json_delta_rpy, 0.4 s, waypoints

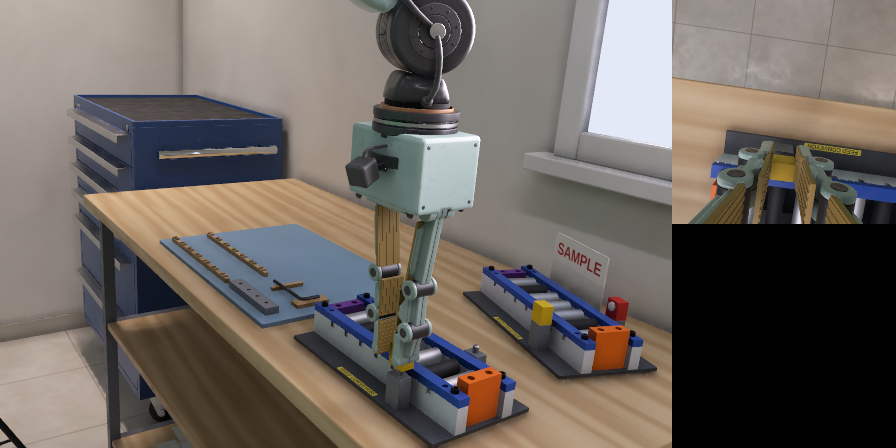R 885 -419 98, 1 0 -100, 0 100 0, 23. Base. Camera 421 -951 429, 55 79 -27, 83 -56 6

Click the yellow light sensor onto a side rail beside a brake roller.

{"arm": {"position": {"x": -0.2, "y": -0.1, "z": -8.6}, "rotation": {"roll": 0.1, "pitch": -0.3, "yaw": -0.1}, "grip": 0.07}, "base": {"forward": -0.2, "left": 0.0, "turn_left": 0.0}}
